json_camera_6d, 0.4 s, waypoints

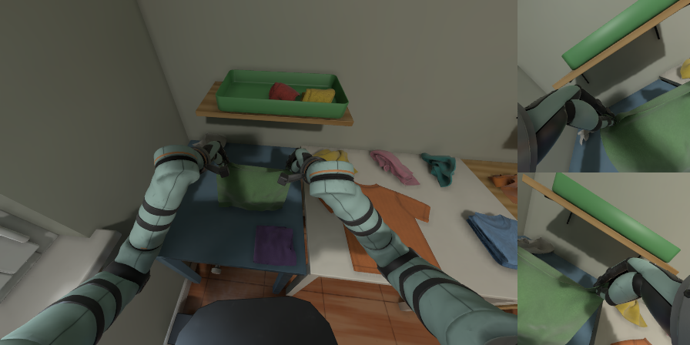R 94 -14 516, -26 35 90, 17 -90 40, 0, tips 14 40 101, 20 45 105, 4 45 104. L -104 -34 530, 26 38 88, 3 91 -41, 0, tips 12 -35 105, 19 -41 105, 3 -40 105. Base. Head -3 41. Camera 1354, 1 -65 -76
{"right": {"position": [0.094, -0.014, 0.516], "rotation": [-0.950, -0.257, -0.177, 0.171, -0.902, 0.397], "gripper": 0.000, "thumb": [0.014, 0.040, 0.101], "index": [0.020, 0.045, 0.105], "middle": [0.004, 0.045, 0.104]}, "left": {"position": [-0.104, -0.034, 0.530], "rotation": [0.964, -0.136, -0.229, 0.032, 0.913, -0.406], "gripper": 0.000, "thumb": [0.012, -0.035, 0.105], "index": [0.019, -0.041, 0.105], "middle": [0.003, -0.040, 0.105]}, "base": [0.000, 0.000, 0.000], "head": [-0.049, 0.719]}

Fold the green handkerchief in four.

{"right": {"position": [0.098, -0.017, 0.551], "rotation": [-0.939, -0.262, -0.223, 0.167, -0.914, 0.370], "gripper": 0.000, "thumb": [0.015, 0.052, 0.096], "index": [0.017, 0.033, 0.099], "middle": [0.004, 0.040, 0.102]}, "left": {"position": [-0.101, -0.036, 0.565], "rotation": [0.955, -0.138, -0.262, 0.030, 0.925, -0.379], "gripper": 0.000, "thumb": [0.015, -0.055, 0.095], "index": [0.016, -0.027, 0.099], "middle": [0.004, -0.033, 0.102]}, "base": [0.000, 0.000, 0.000], "head": [-0.049, 0.719]}
